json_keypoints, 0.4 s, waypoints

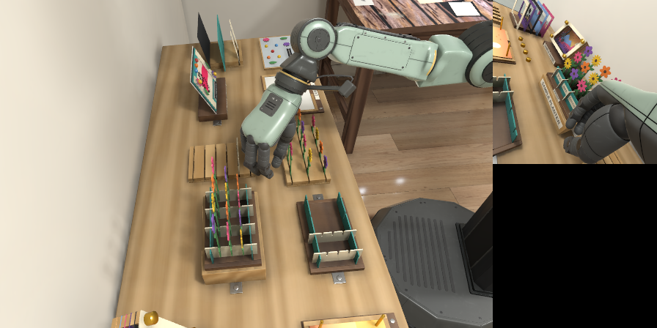R 611 233 107, 2 6 -100, 57 82 6, 13, tips 19 40 148, 30 72 149, 9 73 150, -13 48 79. Base. Camera 532 702 658, 18 -63 -75, -98 -21 -6
{"arm": {"points": [608.6, 226.3, 226.4, 601.3, 219.6, 105.7, 619.8, 246.6, 107.5], "thumb": [19.2, 40.1, 148.3], "index": [30.2, 71.6, 149.3], "middle": [8.6, 72.5, 150.0], "ring": [-13.5, 48.3, 79.2]}, "base": [0.0, 0.0, 0.000]}

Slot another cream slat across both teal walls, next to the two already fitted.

{"arm": {"points": [684.4, 160.5, 212.1, 674.9, 156.4, 91.4, 704.4, 171.4, 93.1], "thumb": [19.3, 40.4, 148.2], "index": [30.1, 71.7, 149.3], "middle": [8.6, 72.4, 150.0], "ring": [-13.5, 48.3, 79.0]}, "base": [-0.1, 0.0, 0.000]}
